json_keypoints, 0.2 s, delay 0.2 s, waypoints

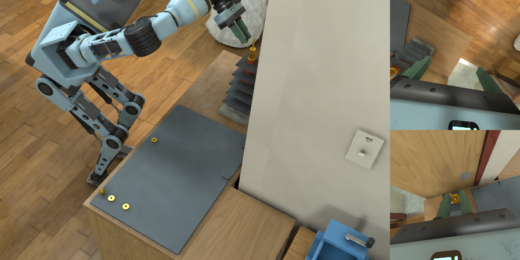R 664 -79 1127, 69 -24 -68, -33 -94 1, 21. L 567 162 1130, 0 0 -100, 0 100 0, 110. Base. Camera 854 -1401 2143, -17 64 -75, 96 29 2
{"right": {"points": [581.8, -49.5, 1209.0, 671.1, -59.4, 1126.9, 657.7, -97.9, 1127.1]}, "left": {"points": [566.8, 162.2, 1249.8, 566.7, 227.2, 1129.8, 566.6, 97.2, 1129.8]}, "base": [0.0, 0.0, 0.000]}

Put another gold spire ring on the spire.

{"right": {"points": [587.0, -31.1, 1223.5, 675.4, -42.3, 1141.5, 665.9, -72.4, 1141.4]}, "left": {"points": [565.8, 161.9, 1250.0, 565.8, 226.9, 1130.0, 565.8, 96.9, 1130.0]}, "base": [0.2, 0.3, 0.000]}
